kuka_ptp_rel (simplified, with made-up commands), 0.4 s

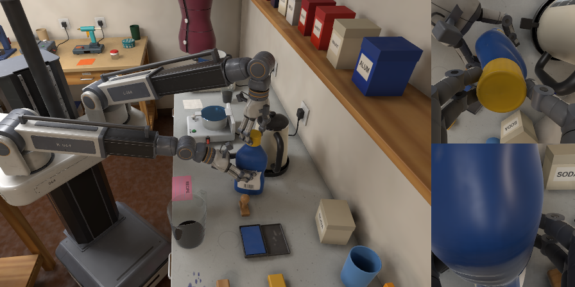R joints -38 83 141 -2 -17 92, 662 314 108, 72 56 -41, 61 -79 0, 53, tips 0 -39 146, 12 32 146, -12 30 146. L joints 14 110 250 0 -110 -115, 663 320 256, 0 0 -100, 19 98 0, 40, tips 0 28 145, 12 -29 146, -12 -28 146. Torso joints 646. Camera 1040 -342 826, -50 60 -62, 78 63 -1

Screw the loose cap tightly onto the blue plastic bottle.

R: GRIP(38.0)
L: GRIP(25.7)
L: SET_thumb({thumb_x 0.0, thumb_y 28.3, thumb_z 13.6})
L: SET_index({index_x 0.0, index_y -22.8, index_z 8.6})
L: SET_middle({middle_x 0.0, middle_y -22.6, middle_z 8.7})
